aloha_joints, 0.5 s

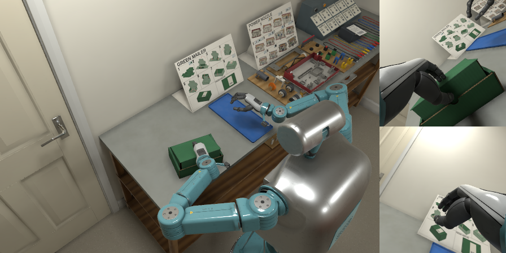R joints 75 66 -92 127 -35 -48 125, 555 -186 188, 71 41 -57, 64 -5 76, 20, tips 16 31 123, 21 65 125, 4 68 125. L joints 85 54 -97 131 15 -53 82, 495 110 108, 30 -23 -93, -86 35 -37, 45, tips 16 -19 124, 21 -77 125, 4 -80 125. Torso joints 270. Base. Camera -95 739 1336, 47 -44 -76, -69 -73 0
[1.490, 0.938, -1.691, 2.280, 0.266, -0.931, 1.427, 0.47, 0.016, -0.019, 0.124, 0.021, -0.077, 0.125, 0.004, -0.080, 0.125, 1.307, 1.153, -1.604, 2.222, -0.608, -0.840, 2.186, 0.21, 0.016, 0.031, 0.123, 0.021, 0.065, 0.125, 0.004, 0.068, 0.125, 0.270, 0.000, 0.000, 0.000]

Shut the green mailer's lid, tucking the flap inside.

[1.690, 0.820, -1.765, 2.158, 0.820, -1.029, 1.209, 0.54, 0.016, -0.015, 0.124, 0.021, -0.081, 0.126, 0.004, -0.083, 0.125, 1.304, 1.150, -1.605, 2.221, -0.612, -0.847, 2.186, 0.27, 0.015, 0.026, 0.125, 0.021, 0.067, 0.125, 0.004, 0.067, 0.125, 0.271, 0.000, 0.000, 0.000]
